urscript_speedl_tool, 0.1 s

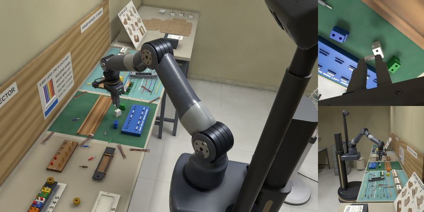R -151 832 1145, 11 99 2, -67 6 74, 17. Base. Camera 922, 4 59 81, 100 -8 0

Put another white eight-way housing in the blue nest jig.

speedl(in_tool([-0.215, 0.017, 0.042, 0.16, -0.20, 1.91]), a=5)
rq_move(254)
set_base([0.000, 0.000, 0.00])
